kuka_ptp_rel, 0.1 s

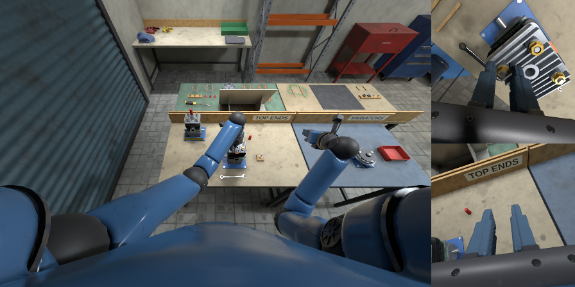R joints 36 9 129 21 -90 163, 521 -436 378, 78 -12 -62, -16 -99 0, 24. L joints -34 37 67 0 -104 -108, 550 -99 209, 0 0 -100, 62 -79 0, 23. Torso joints 843. Base. Head 0 56. Camera 101 0 907, 56 0 -83, 0 -100 0

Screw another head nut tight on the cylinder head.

L: GRIP(28.2)
